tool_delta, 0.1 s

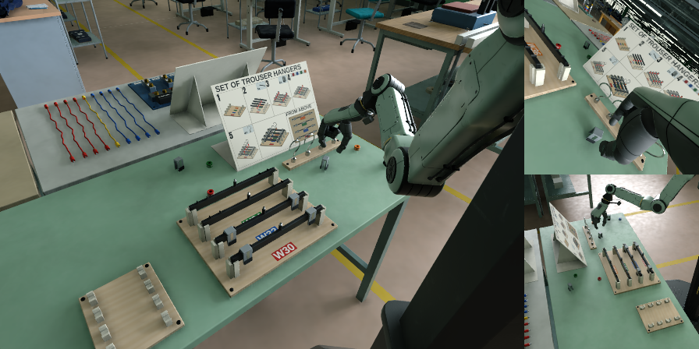R 251 615 911, 0 100 0, -84 0 54, 21, tips 20 28 148, 20 84 150, 8 52 89, -14 48 80. Base. Camera 709, 1 63 77, 100 -2 0

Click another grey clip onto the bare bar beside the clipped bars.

R508509524500500496495t500504500i501495500m500500500r500501499 B500500500
